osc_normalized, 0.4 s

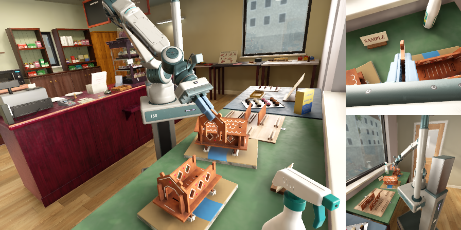R 620 83 232, 61 35 -71, 51 -86 1, 5. Base. Camera 1108 -105 431, -93 14 -34, 18 98 -10

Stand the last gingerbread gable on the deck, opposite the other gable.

[0.123, -0.213, -0.205, -0.001, 0.002, 0.201, 0.88, 0.000, 0.000, 0.000]
